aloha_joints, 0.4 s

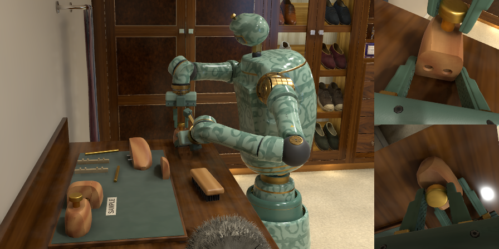R joints 106 -18 -79 67 -133 124 140, 435 166 81, -1 1 -100, -99 14 1, 29. L joints 16 67 -9 125 -86 63 -68, 425 204 18, 21 -85 -49, -97 -25 2, 55. Torso joints 236. Base. Camera 599 1671 499, -12 -96 -27, -99 12 1
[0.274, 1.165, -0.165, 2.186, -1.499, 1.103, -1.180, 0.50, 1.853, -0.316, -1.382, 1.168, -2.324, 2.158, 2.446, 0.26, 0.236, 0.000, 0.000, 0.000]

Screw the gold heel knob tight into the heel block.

[0.276, 1.168, -0.167, 2.187, -1.503, 1.104, -1.180, 0.41, 1.852, -0.317, -1.382, 1.165, -2.325, 2.158, 2.453, 0.36, 0.236, 0.000, 0.000, 0.000]
